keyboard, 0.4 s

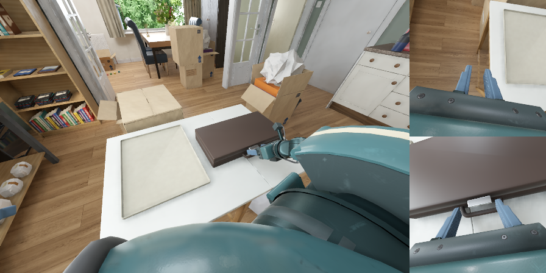R 237 475 424, -30 71 63, 91 1 42, 70. L -440 321 103, -17 79 59, 96 1 27, 25. Base. Head -35 43. Camera 540, 0 68 73, 100 0 0

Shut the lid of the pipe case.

R> d4 r72 s5 k5 l2 z40
